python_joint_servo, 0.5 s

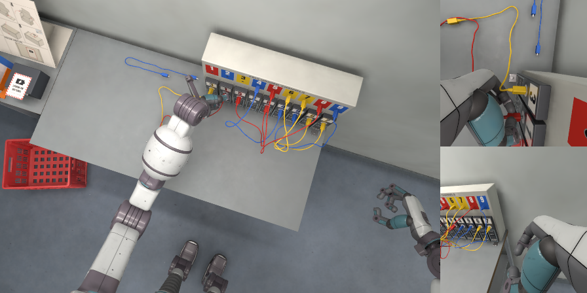R joints 39 71 -35 97 99 -49 19, 650 -402 264, -8 59 -80, 100 5 -7, 13, tips 24 35 133, 26 82 135, 9 55 93. L joints 34 12 -7 89 23 -89 144, 801 208 130, 69 -55 -47, 25 -43 87, 0, tips 21 -42 133, 27 -69 137, 9 -56 79. Torso joints 567. Base. Camera 463 57 1286, 14 7 -99, 43 -90 -1
right.servo_j([0.685, 1.235, -0.616, 1.690, 1.724, -0.858, 0.330])
right.gripper.move(0.013)
right.move_thumb(0.024, 0.035, 0.133)
right.move_index(0.026, 0.082, 0.135)
right.move_middle(0.009, 0.055, 0.093)
left.servo_j([0.600, 0.218, -0.130, 1.557, 0.401, -1.561, 2.511])
left.gripper.move(0.000)
left.move_thumb(0.021, -0.042, 0.133)
left.move_index(0.027, -0.069, 0.137)
left.move_middle(0.009, -0.056, 0.079)
torso.move(0.567)
base.move(0.000, 0.000, 0.000)

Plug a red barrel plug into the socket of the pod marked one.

right.servo_j([0.686, 1.232, -0.617, 1.685, 1.723, -0.860, 0.329])
right.move_index(0.025, 0.083, 0.135)
right.move_middle(0.008, 0.054, 0.093)
left.servo_j([0.626, 0.214, -0.132, 1.513, 0.400, -1.547, 2.498])
left.move_thumb(0.029, -0.071, 0.116)
left.move_index(0.034, -0.040, 0.115)
